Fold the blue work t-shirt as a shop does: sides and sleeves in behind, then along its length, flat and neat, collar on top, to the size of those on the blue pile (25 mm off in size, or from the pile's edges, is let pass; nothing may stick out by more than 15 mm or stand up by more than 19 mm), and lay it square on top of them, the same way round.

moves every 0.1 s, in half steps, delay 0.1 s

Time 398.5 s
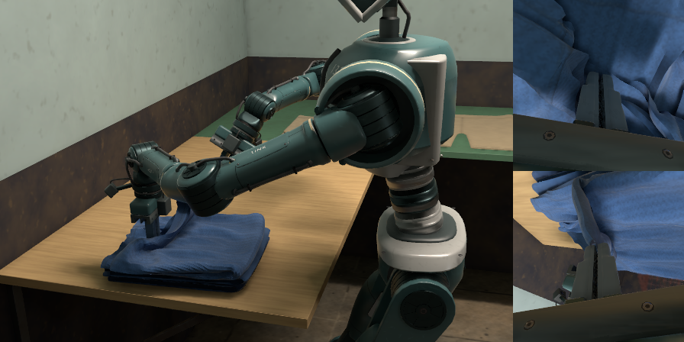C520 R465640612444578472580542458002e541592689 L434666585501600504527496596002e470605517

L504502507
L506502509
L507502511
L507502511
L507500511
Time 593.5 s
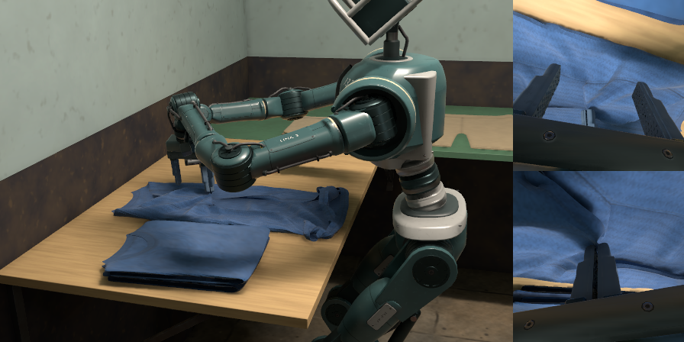C520 R460668671513590458596500530002e522618725 L454648640505598517403500524078e481612563

R499516504502492501500
R497518505502492501500
R495514505504492501500
R493510506504492501500
R491506505504492501500
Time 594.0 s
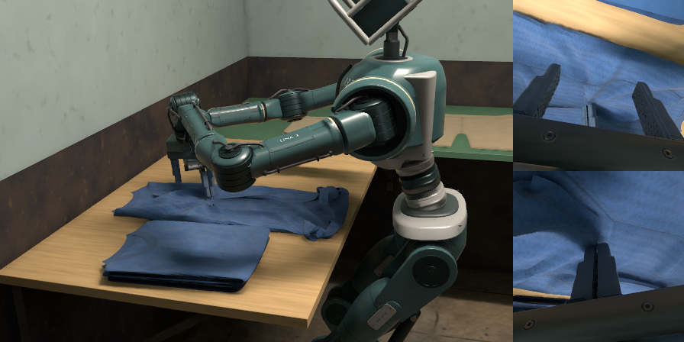C520 R460672673515591462593500537002e521619723 L454648640505598517403500524078e481612563

R489506505504494501500
R485504506503494503500
R485502506502494501500
R488502503502496501500
R492500502502496501510
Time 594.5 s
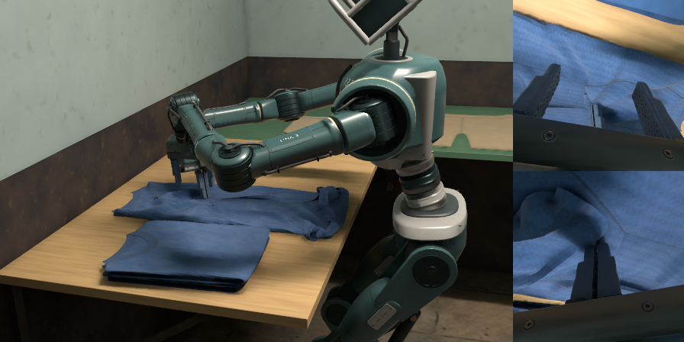C520 R456674674516593466590500543002e519617718 L454648640505598517403500524078e481612563

R494498502501498502508
R498498501500500500518
R501498502
R501498502500500500518
R500498500
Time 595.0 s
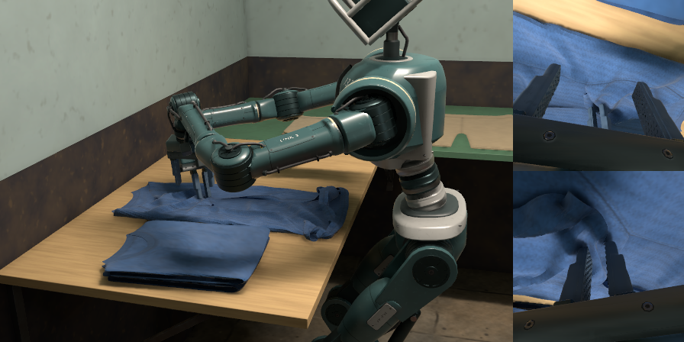C520 R456673675516593467590500544024e518617718 L454648640505598517403500524078e481612563

R500498500500500500508
R500498500
R500496500
R501492502500504500500
R500484506502508501504
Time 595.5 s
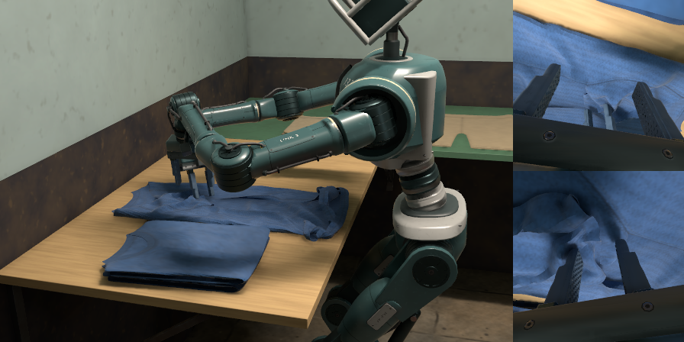C520 R456673675516593467590500543036e518616719 L454648640505598517403500524078e481612563

R501474510505512503500
R499466513507516502504
R500464515507520502500
R498466515507522502504e507480525
R496474514507524502500e506480521
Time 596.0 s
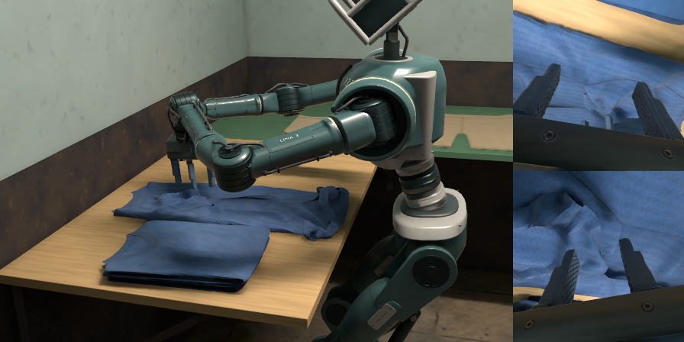C520 R455666678510595469595500532044e520614724 L454648640505598517403500524078e481612563

R496480514506526500503
R496484514506526498500
R496486514506526498504
R495486512506526500500
R493488512506526500504
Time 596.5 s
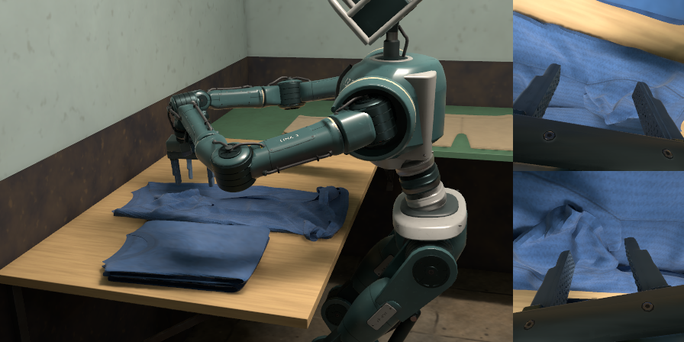C520 R454660682503596474600499509055e521610728 L454648640505598517403500524078e481612563

R491488513506526500500
R491490513508526500503
R491492513508526500500
R491494511506526498504
R491494511506524498500
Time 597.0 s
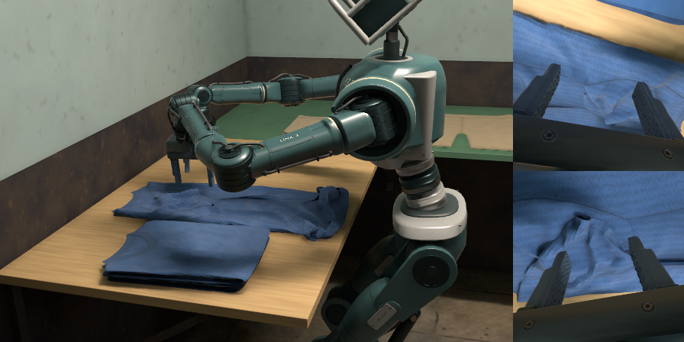C520 R452657685497598481598499482066e521608729 L454648640505598517403500524078e481612563

R490494509506524500500
R490496509506522500500
R490498507504518501504
R493500504502514499500
R494500502502510499500
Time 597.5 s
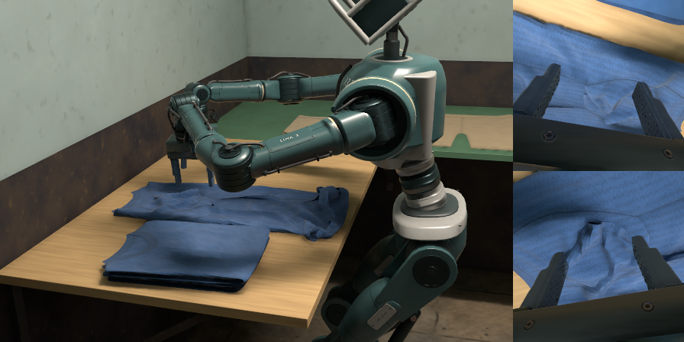C520 R449656687495599486593500464070e521607728 L454648640505598517403500524078e481612563

hold
hold
hold
R500502500500504500497
R498506501502510499500
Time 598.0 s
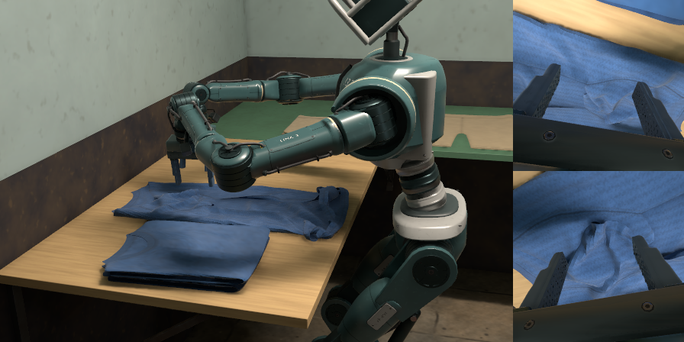C520 R449656688494599488592500460070e520607727 L454648640505598517403500524078e481612563

R496510499502514499497
R495512497501516498492
R495516497501520498500
R493520498504520499496
R495522497504520499500
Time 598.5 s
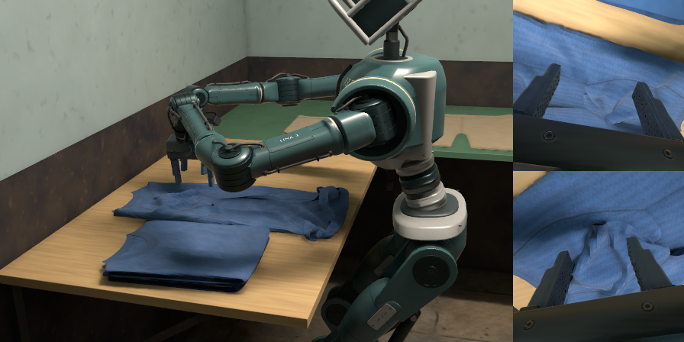C520 R448659687494599490584500446056e519608725 L454648640505598517403500524078e481612563

R497524497501520498496e498504492
R498526499501520498500e496500493
R498526499504520499500e495508489
R497526497503520497500e496512485
R499528496503518497497
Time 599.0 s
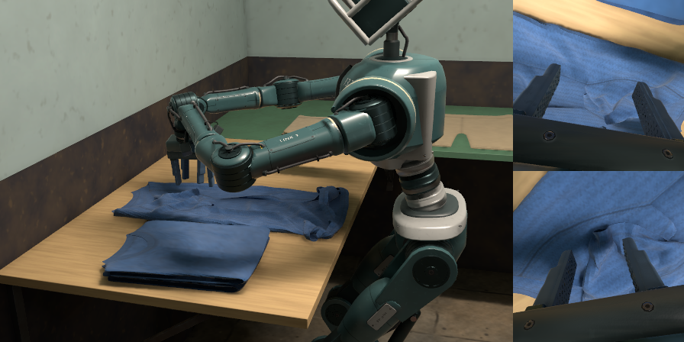C520 R447665687494600494574500433051e518609723 L454648640505598517403500524078e481612563

R499526498503514497500
R499520498501510498500
R500510500500506500500
hold
hold
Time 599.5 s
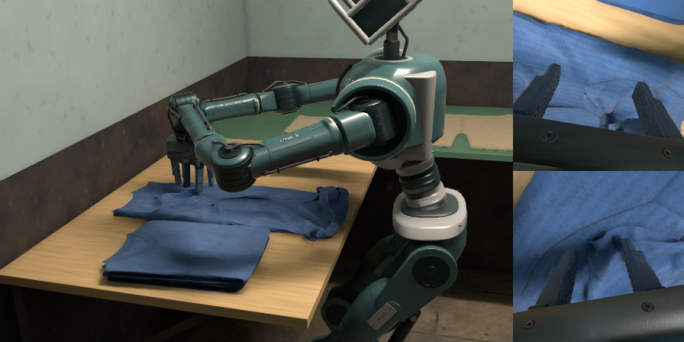C520 R447671686496600496565500424048e518612720 L454648640505598517403500524078e481612563

hold
R498504501
R496510501500500500497
R496514501
R494516502
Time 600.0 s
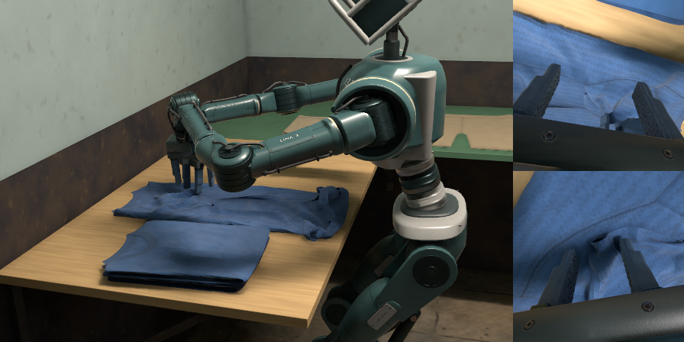C520 R446673686496600496565500424045e518613719 L454648640505598517403500524078e481612563

R494514502502500499500
R496512501
hold
hold
R500500500500500500497
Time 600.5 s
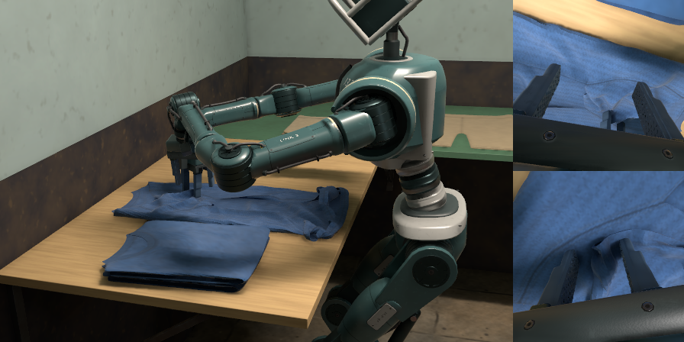C520 R445675687496600497565500424045e517613717 L454648640505598517403500524078e481612563

hold
hold
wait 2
R500500500500500500492
hold
R500500500500500500503
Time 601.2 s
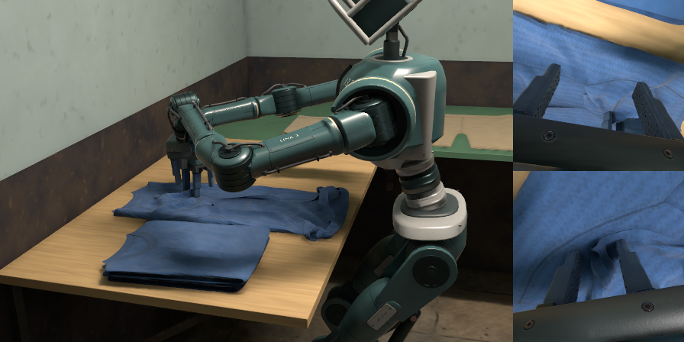C520 R445675687496600497565500424034e517613717 L454648640505598517403500524078e481612563

hold
R500500500500500500492
R500500500500500500490
hold
hold
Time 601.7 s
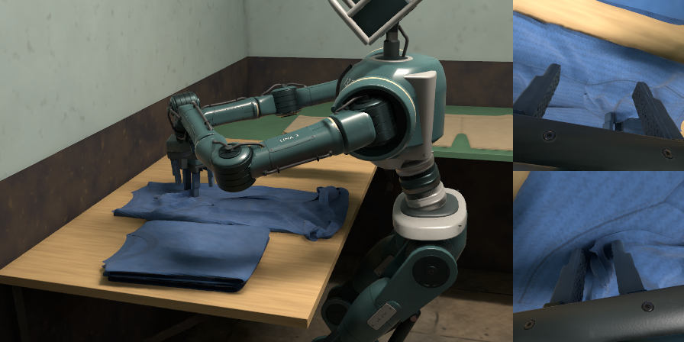C520 R445675687496600497565500424028e517613717 L454648640505598517403500524078e481612563

R500500500500500500492
hold
hold
R500500500500500500503
R500500500500500500493
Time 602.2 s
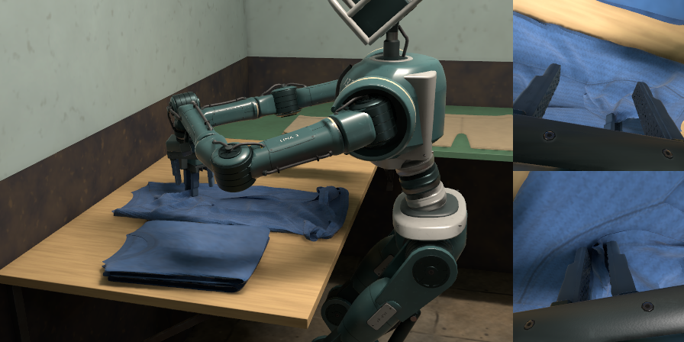C520 R445675687496600497565500424023e517613717 L454648640505598517403500524078e481612563

R500500500500500500490
R500500500500500500490
R500500500500500500490
hold
hold
hold
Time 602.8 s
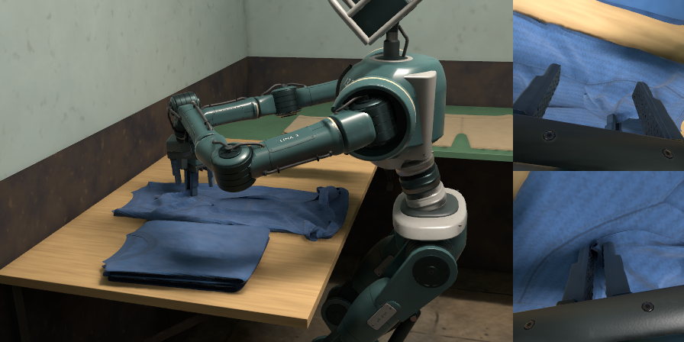C520 R445675687496600497565500424013e517613717 L454648640505598517403500524078e481612563

hold
R500500500500500500495
hold
hold
R500500500500500500503
R500500500500500500495
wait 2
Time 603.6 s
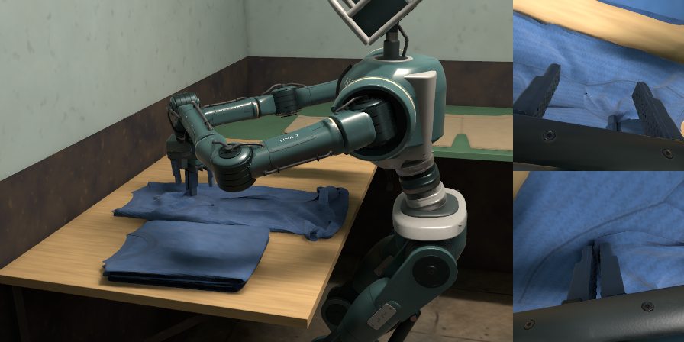C520 R445675687496600497565500424003e517613717 L454648640505598517403500524078e481612563

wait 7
R499498502500498500500
R497494503500496500500
R493490506498496501500
R492490509498494501500
R491492511500494500500
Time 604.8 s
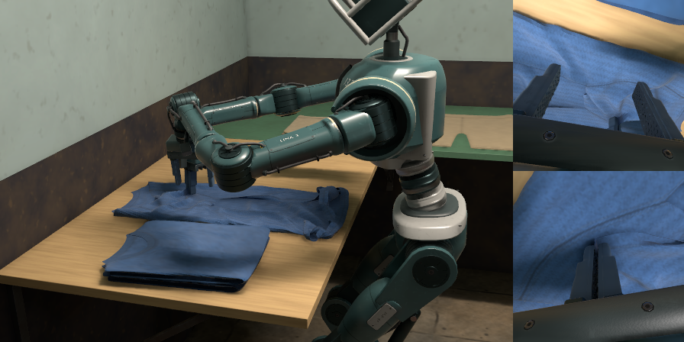C520 R445674687496600496567500426003e517613717 L454648640505598517403500524078e481612563

R492494509500494500500
R492498509500492500500
R492500509500492500500
R492500509500492500500
R492500509500492500500
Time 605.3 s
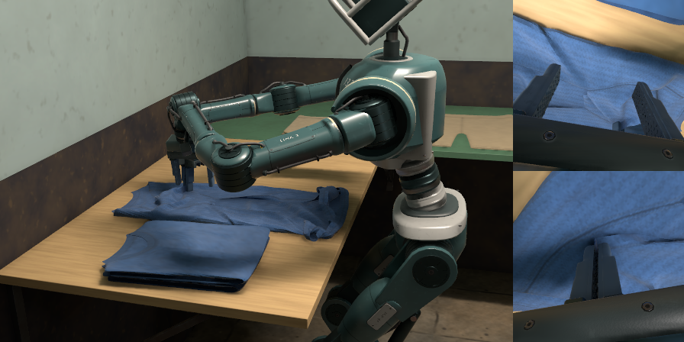C520 R442673690497600496572499430003e516612716 L454648640505598517403500524078e481612563

R492500509500494500500
R492500509500494500500
R493502506500492500500
R495502505501492502500
R495502504
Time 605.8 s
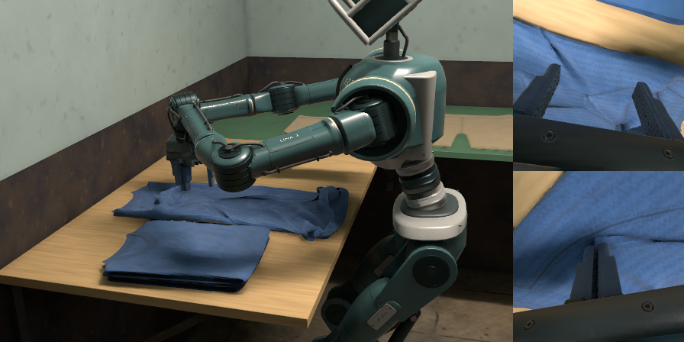C520 R440673692497600495576499435003e515611714 L454648640505598517403500524078e481612563

R497502505502498499500
R498500501
R498498501500498500500
hold
hold
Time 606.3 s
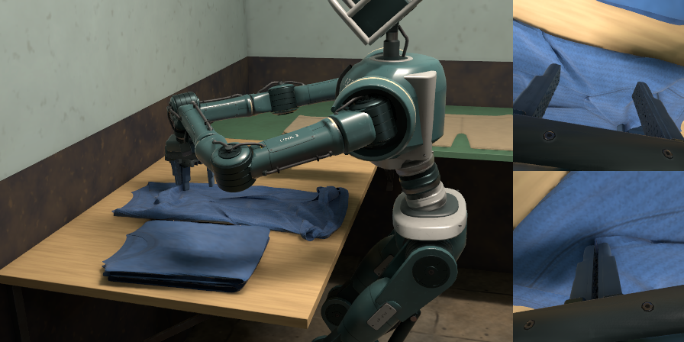C520 R440673692497600496578500437003e515611713 L454648640505598517403500524078e481612563

hold
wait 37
R502504499
R501508498
R501510498
R499508498
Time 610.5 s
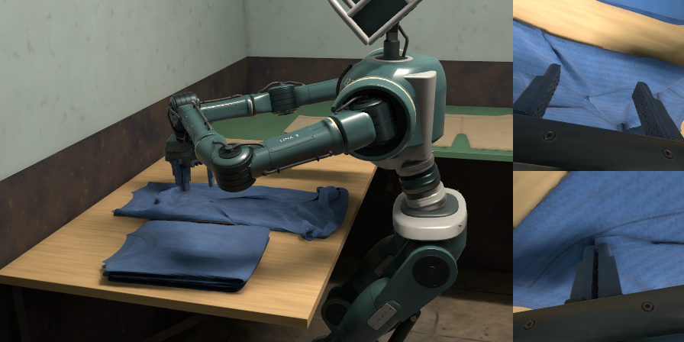C520 R440674692497600496578500437003e515611713 L454648640505598517403500524078e481612563

hold
R500502500
hold
hold
R500500500500502500500
hold
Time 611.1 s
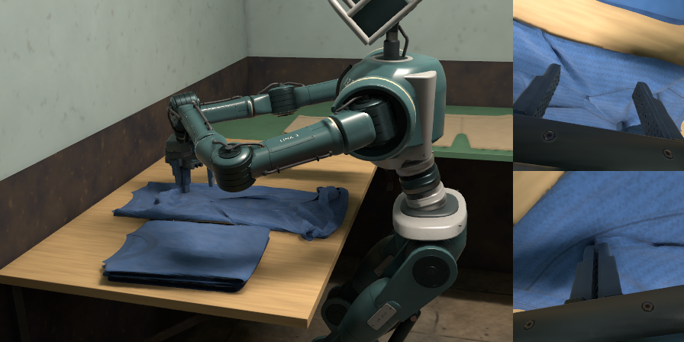C520 R440675692497600496578500437003e515612712 L454648640505598517403500524078e481612563

hold
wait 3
R500496500500500500518
R498492501500498500523
R498484501500496500500
R500478500500494500515
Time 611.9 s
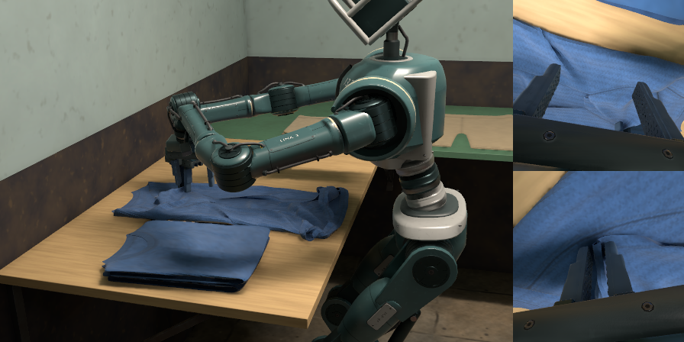C520 R440673692497600496578500438025e515611713 L454648640505598517403500524078e481612563

R502472501499494502500
R505470503499492502505
R507472502498492501500
R508474500496490499505
R508474500496490499500
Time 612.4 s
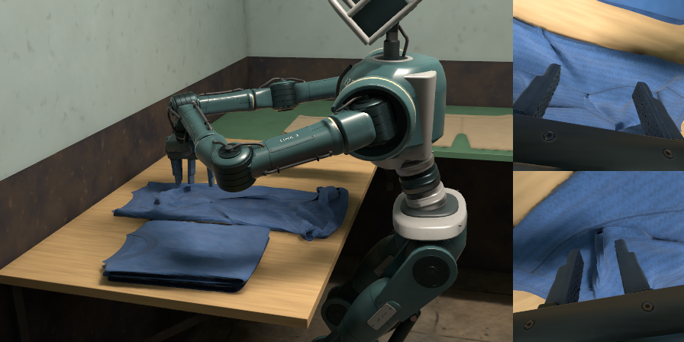C520 R441667693496600494582500443040e515609716 L454648640505598517403500524078e481612563

R510472499496490499505
R512474499498490501500e506484521
R514474498498490501504
R516476498498490499500
R516476498496488499505
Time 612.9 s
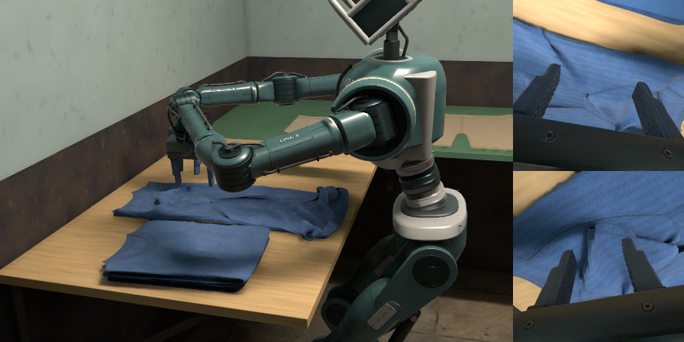C520 R444660692497600491587498451050e517606722 L454648640505598517403500524078e481612563

R518478497496488501500
R520478496496490499504
R520482496498492499500
R515484496498492501500
R512488499498494501500
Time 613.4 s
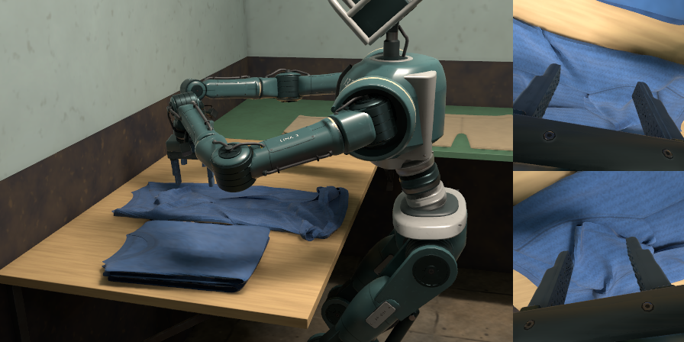C520 R449654691498599487592497460059e520605728 L454648640505598517403500524078e481612563

R510492499498496499500
hold
hold
hold
B496500500
B485500501
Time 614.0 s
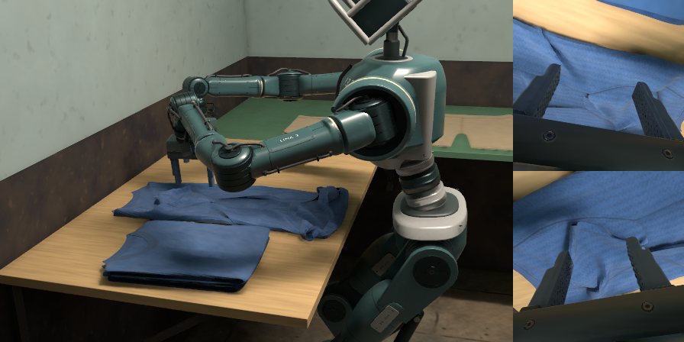C520 R450653691498599486592496462059e521605729 L454648640505598517403500524078e481612563

B470499502
B456498502
B446498502
B443498503
B446498503
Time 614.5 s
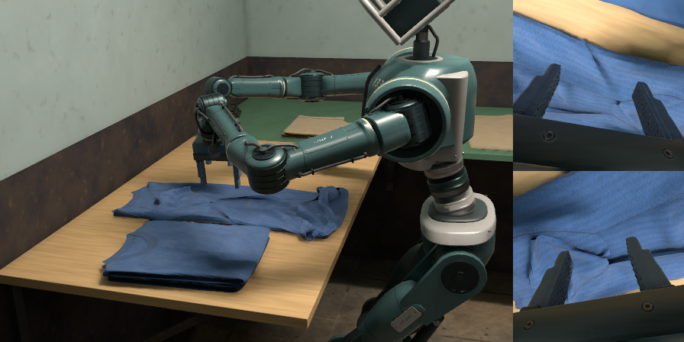C520 R473652684499599486593496463059e543605722 L477648633504598517403500524078e505612557

B454499503
B466499502
B481499501
hold
hold
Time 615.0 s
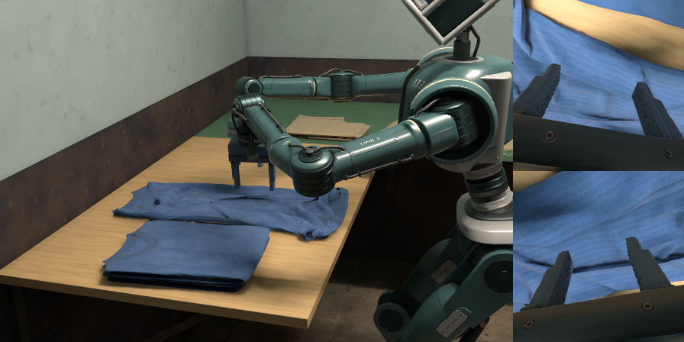C520 R488652680498599486593496463059e558605718 L493648629504598517403500523078e521612552

L498502501500500500500
hold
hold
hold
hold
E500507
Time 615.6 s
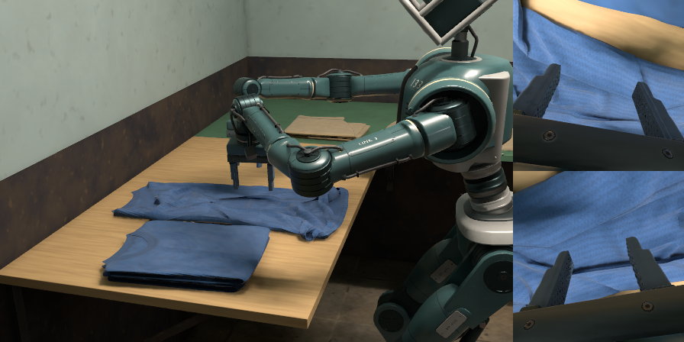C520 R487653680499599486593496463059e557605718 L492648629504598517403500523078e520612552

E500527
E500547
E500554
E500540
hold
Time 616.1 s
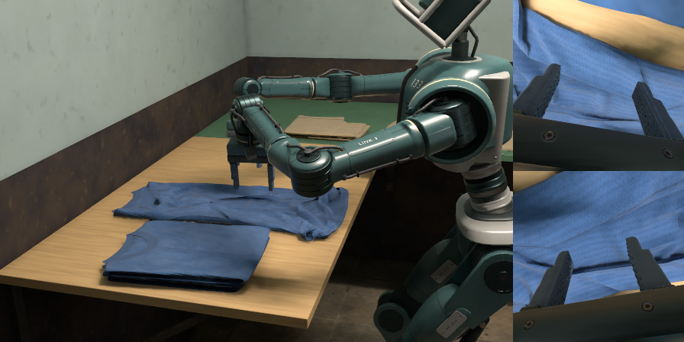C520 R487653680499599486593496463059e557605718 L492648629504598517403500523078e520612552

hold
hold
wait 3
E500498
E500484
E500464
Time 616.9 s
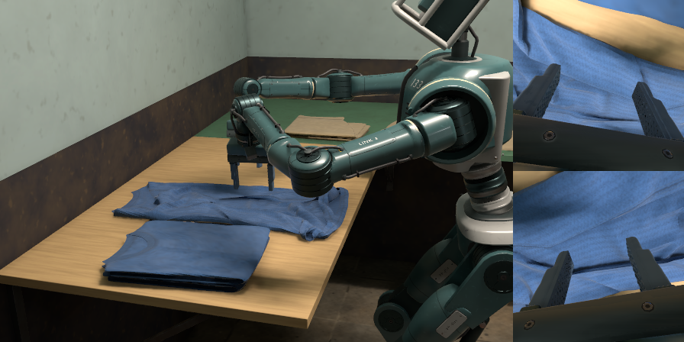C520 R487653680499599486593496463059e557605718 L492648629504598517403500523078e520612552

E500450
E500456
hold
hold
hold
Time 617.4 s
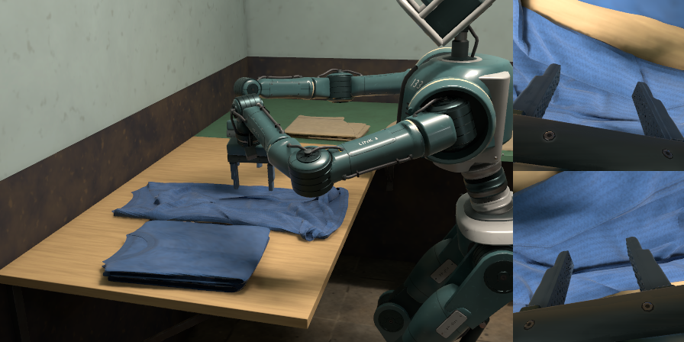C520 R487653680499599486593496463059e557605718 L492648629504598517403500523078e520612552

hold
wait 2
R502500499
R511500501 L508500498
R523498502502498499505 L515500496498500501500
R540498504 L525500491
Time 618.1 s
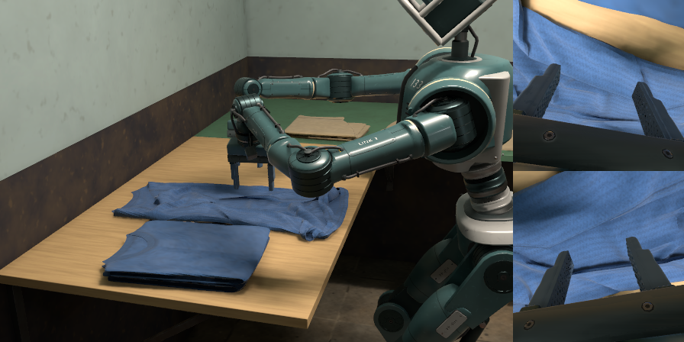C520 R489653680499599486593496463059e559605721 L493648629504598517403500523078e520612552

R554496502502496499509 L532500489496500499503
R563496504501496498500 L538500486496500499500
R569496504501494498504 L541502485496502499500
R571496504503494497500 L543502484495502497500
R571496504503496497504 L544500486495500497503
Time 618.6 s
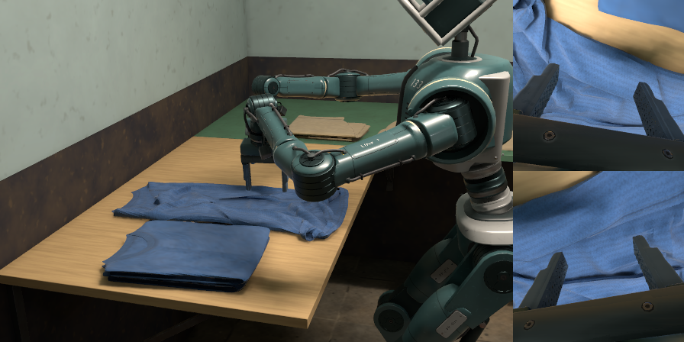C520 R502651681500599488594496467072e566607730 L501649625504599514403501523081e522613548

R571496504501496498500 L544500486496500499500
R571496504501494498505e536498534 L544500486494500500500
R571496504503494497500e536494532 L543500484494500500500
R569496504503494497504e535494530 L543500484496502499504
R569496504 L543502484495502497500e502488485
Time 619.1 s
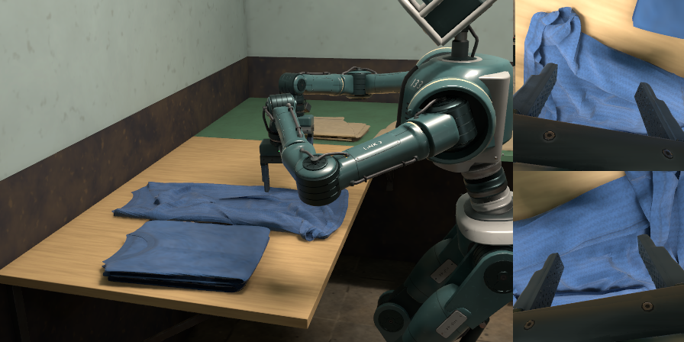C520 R524650682502600491596496471085e577607741 L514648621505600509403503524088e523614544

R569494504501496498503 L544500486495500497500e500476484
R567496503503494497500 L540500487496500499500e501482487
R559496503 L536500488496500499500
R544498503501496498500 L527500491
R530498502 L519500495498500499500
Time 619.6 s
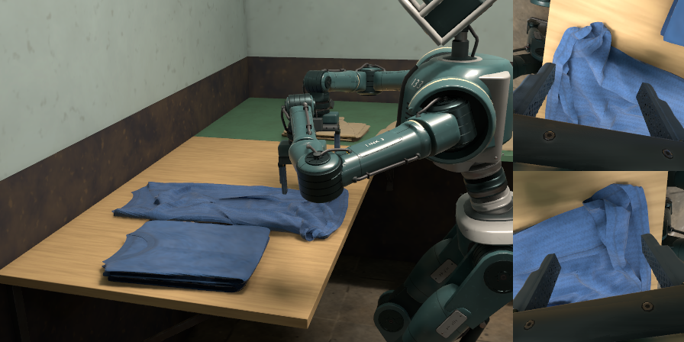C520 R539649683503600493597495475088e585606746 L524649617506600505403504524088e523611541

R515500500 L510500497
R504500501500500500503
R500500500
hold
hold
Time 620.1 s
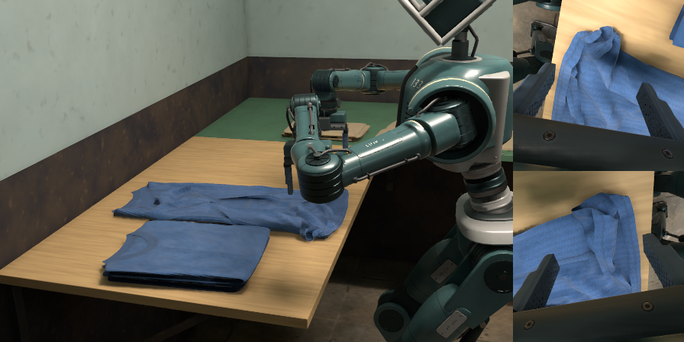C520 R544649684504600493597495476091e587606747 L527649617506600504403505524088e524611541

R500500500
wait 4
R498500501
hold
hold
hold
R496504499500500500495 L497504503500500500496
R489508499500500500484 L492508508500500500486
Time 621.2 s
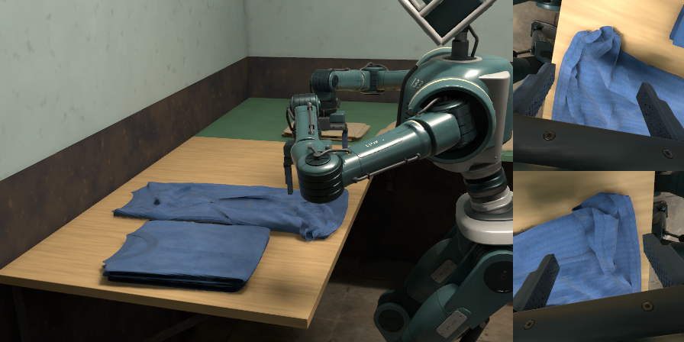C520 R543649684503600494597495476088e587606747 L526649617506600504403505524088e523611541

R483514498 L488512516501500502500
R478518496501500502483 L485516521501500502483
R474524495 L484520525502502501500
R474526497499500502482 L480524526502502501485
R474528497499500502500 L480526524501500502500
